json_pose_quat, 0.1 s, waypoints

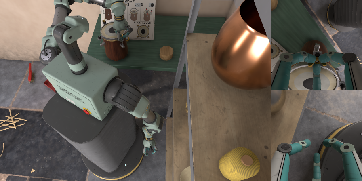R 88 -314 333, -34 -25 -91, -28 95 -15, 36, tips 0 -26 146, 22 13 147, -22 13 147. L 475 127 988, 0 0 -100, -95 -31 0, 10, tips 0 14 131, 10 -6 131, -12 -7 131. Base. Camera -249 -478 1839, 43 31 -85, 53 -85 -4
{"right": {"position": [0.088, -0.314, 0.333], "rotation": [0.188, 0.125, -0.969, 0.103], "gripper": 0.036, "thumb": [0.000, -0.026, 0.146], "index": [0.022, 0.013, 0.147], "middle": [-0.022, 0.013, 0.147]}, "left": {"position": [0.475, 0.127, 0.988], "rotation": [0.001, -0.810, 0.587, 0.001], "gripper": 0.010, "thumb": [0.000, 0.014, 0.131], "index": [0.010, -0.006, 0.131], "middle": [-0.012, -0.007, 0.131]}, "base": [0.000, 0.000, 0.000]}

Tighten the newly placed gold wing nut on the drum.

{"right": {"rotation": [0.187, 0.125, -0.969, 0.103], "gripper": 0.035, "thumb": [0.000, -0.026, 0.147], "index": [0.023, 0.013, 0.147]}, "left": {"position": [0.475, 0.126, 0.988], "rotation": [0.000, -0.788, 0.615, 0.000], "gripper": 0.000, "thumb": [-0.001, 0.009, 0.128], "index": [-0.001, -0.001, 0.121], "middle": [0.000, -0.003, 0.123]}, "base": [0.000, 0.000, 0.001]}
